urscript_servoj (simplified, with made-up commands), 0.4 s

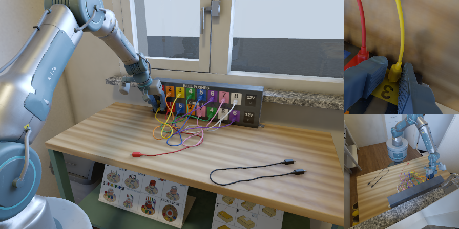R joints -26 46 82 -20 28 19, 721 287 40, 44 3 -89, -35 93 -14, 21. Torso joints 67. Base. Camera -7 -451 460, 68 61 -40, 65 -76 -3
servoj([-0.4472, 0.8088, 1.4275, -0.3500, 0.4920, 0.3315])
rq_move(195)
set_torso([0.067])
set_base([0.000, 0.000, 0.0000])

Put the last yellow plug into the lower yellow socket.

servoj([-0.4504, 0.7509, 1.4722, -0.3230, 0.4972, 0.2916])
set_base([0.000, 0.000, 0.0001])
